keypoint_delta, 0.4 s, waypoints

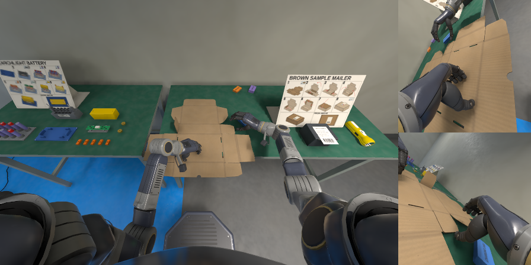R 213 599 519, -58 71 40, -58 -70 42, 59, tips 15 10 125, 21 84 125, 4 84 125, -12 85 122, -28 87 109. L -39 630 325, -1 100 8, -82 4 -56, 60, tips 15 -9 124, 21 -84 125, 4 -85 125, -12 -85 122, -28 -87 109. Base. Head 0 53. Camera 647, 0 80 61, 100 0 0

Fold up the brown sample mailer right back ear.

R481504503497497504503503500t500499499r500500500 L498506484506501532498490526t500500500i500501501m500500500r500500500 B500500500 E499500
